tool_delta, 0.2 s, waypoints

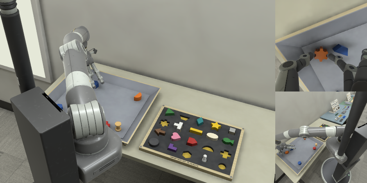R -284 1191 1577, 3 100 -3, 69 -4 -72, 47, tips 0 -36 176, 30 124 157, 0 34 178, -30 124 157. Base. Camera 2042, 1 64 77, 100 -2 0

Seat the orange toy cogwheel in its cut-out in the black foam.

R500500507500500500492t500505500i500500501m500495500r500500501 B500500500
